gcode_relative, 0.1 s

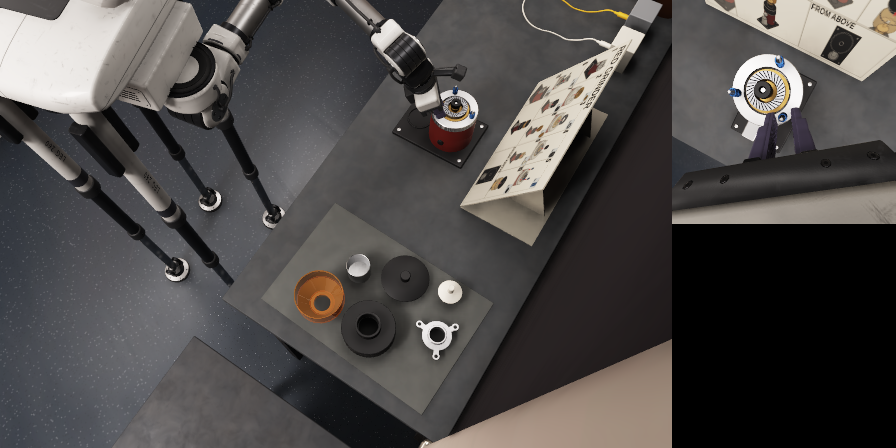R 709 224 167, 34 16 -93, 43 -90 0, 20. Base. Camera 834 -534 1324, -20 33 -92, 94 34 -8

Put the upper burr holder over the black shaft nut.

G91 G1 X6.1 Y-20.0 Z2.6 A0.0 B0.2 C-2.4 S57.5
